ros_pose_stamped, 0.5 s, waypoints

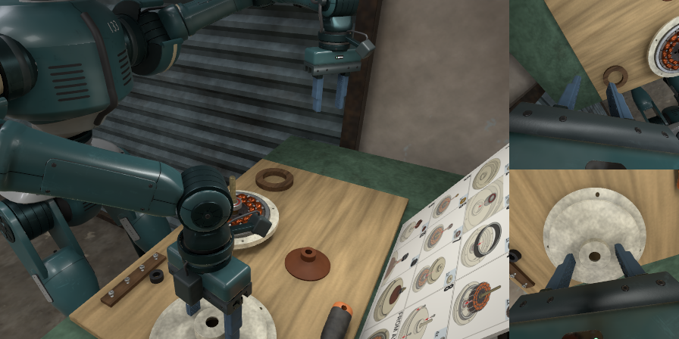R 529 -191 873, 0 -1 -100, 99 -16 0, 68. L 502 290 1046, 0 0 -100, -64 -77 0, 45. Base. Camera 759 -464 1318, -44 75 -49, 86 51 0
right_pose: {position: {x: 0.5286, y: -0.1912, z: 0.8726}, orientation: {x: 0.761, y: 0.649, z: -0.002, w: 0.002}}
right_gripper: {position: 0.0684}
left_pose: {position: {x: 0.5024, y: 0.2895, z: 1.0456}, orientation: {x: -0.941, y: 0.340, z: -0.001, w: 0.001}}
left_gripper: {position: 0.0449}
base: {forward: 0.0000, left: 0.0000, turn_left: 0.000}

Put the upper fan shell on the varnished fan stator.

right_pose: {position: {x: 0.5281, y: -0.1911, z: 0.8700}, orientation: {x: 0.761, y: 0.649, z: -0.001, w: 0.002}}
right_gripper: {position: 0.0284}
left_pose: {position: {x: 0.5024, y: 0.2896, z: 1.0455}, orientation: {x: -0.941, y: 0.340, z: -0.001, w: 0.001}}
